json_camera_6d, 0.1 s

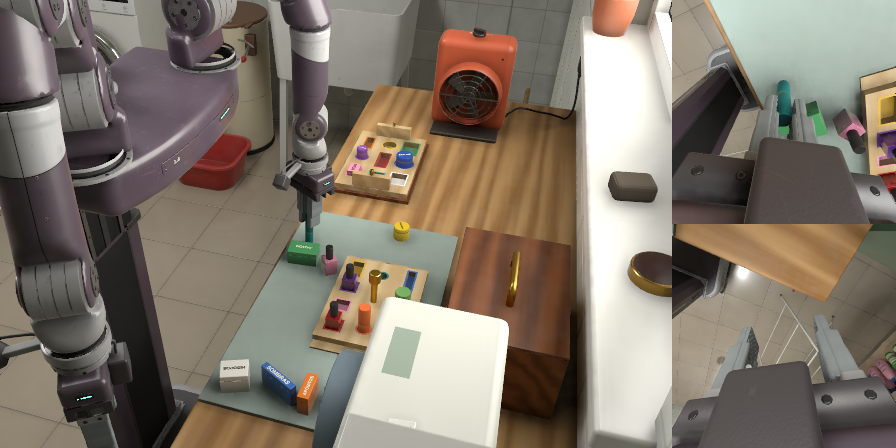R -276 239 782, -1 80 59, 30 57 -76, 60. L -55 -13 1356, -3 80 60, 69 45 -57, 16. Base. Camera 1722, 1 -80 -60
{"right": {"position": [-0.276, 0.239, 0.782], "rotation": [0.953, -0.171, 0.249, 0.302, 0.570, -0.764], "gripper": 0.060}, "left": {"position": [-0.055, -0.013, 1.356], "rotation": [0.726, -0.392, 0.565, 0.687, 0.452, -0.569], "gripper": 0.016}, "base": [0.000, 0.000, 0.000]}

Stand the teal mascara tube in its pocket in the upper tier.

{"right": {"position": [-0.276, 0.239, 0.782], "rotation": [0.953, -0.171, 0.249, 0.302, 0.570, -0.764], "gripper": 0.060}, "left": {"position": [-0.055, -0.016, 1.353], "rotation": [0.726, -0.390, 0.566, 0.687, 0.454, -0.567], "gripper": 0.000}, "base": [0.000, 0.000, 0.000]}
